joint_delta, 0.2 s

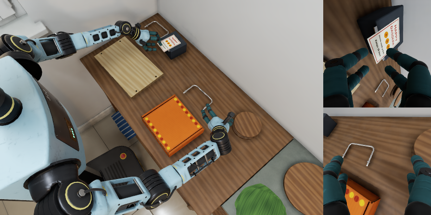R joints 32 10 -14 51 60 -50 51, 647 -135 922, 50 57 -65, 50 -80 -32, 112, tips 19 -66 131, 19 66 131, -19 66 131, -19 -66 131. L joints 26 37 -22 55 -107 37 -43, 627 390 910, 67 -24 -71, 67 -23 71, 30, tips 19 23 131, 19 -23 131, -19 -23 131, -19 23 131. Torso joints 865. Base. Camera 268 -348 1854, 18 38 -91, 86 -51 -4

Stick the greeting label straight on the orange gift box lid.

R500500500501501500500500i500500500m500500500r500500500 L576436498350531485397501t500500500i500500500m500500500r500500500 B500500500
